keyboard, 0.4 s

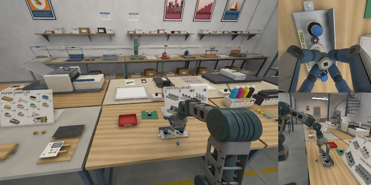R 267 614 570, 0 94 33, 71 -23 67, 26, tips 0 -22 157, 23 0 157, 0 23 157, -22 0 157. Base. Camera 702, 0 49 87, 100 0 0

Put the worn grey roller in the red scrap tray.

> a66 r21 w28 q3 x15
